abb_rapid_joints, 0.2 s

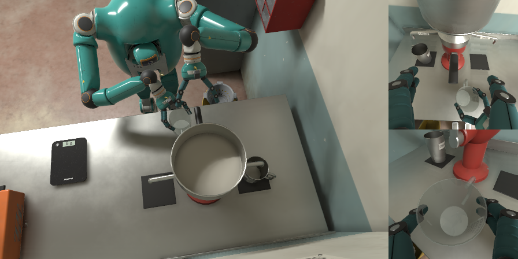R joints 72 20 -53 111 -148 84 -37, 472 125 129, 62 44 -65, 58 -82 0, 93, tips 0 -58 146, 12 51 147, -12 52 147. L joints 90 64 -35 114 71 -104 152, 502 202 353, 69 0 -72, 1 -100 1, 126, tips 0 75 146, 12 -74 147, -12 -74 147. Torso joints 487. Camera 964 133 1252, -36 4 -93, 15 99 -1
T_ROB_R: MoveAbsJ [71.7,20.3,-53.1,110.9,-148.4,84.0,-36.8], vmax, fine, tool0;
T_ROB_R: g_MoveTo 92.6;
T_ROB_R: Set_thumb [0.0,-57.8,145.8];
T_ROB_R: Set_index [11.5,51.3,146.8];
T_ROB_R: Set_middle [-11.5,52.5,146.6];
T_ROB_L: MoveAbsJ [90.4,64.0,-35.4,114.0,70.9,-104.3,151.7], vmax, fine, tool0;
T_ROB_L: g_MoveTo 126.1;
T_ROB_L: Set_thumb [0.0,75.4,145.8];
T_ROB_L: Set_index [11.5,-73.9,146.7];
T_ROB_L: Set_middle [-11.5,-74.0,146.8];
Set_torso [487.1];

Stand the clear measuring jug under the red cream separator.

T_ROB_R: MoveAbsJ [71.2,23.0,-50.6,107.3,-147.8,82.4,-38.7], vmax, fine, tool0;
T_ROB_R: g_MoveTo 77.8;
T_ROB_R: Set_thumb [0.0,-32.7,145.4];
T_ROB_R: Set_index [11.5,32.2,146.1];
T_ROB_R: Set_middle [-11.5,31.8,145.8];
T_ROB_L: MoveAbsJ [90.3,64.1,-35.4,114.0,70.9,-104.3,151.7], vmax, fine, tool0;
T_ROB_L: Set_thumb [0.0,75.0,146.0];
T_ROB_L: Set_index [11.5,-73.8,146.8];
T_ROB_L: Set_middle [-11.5,-74.2,147.0];
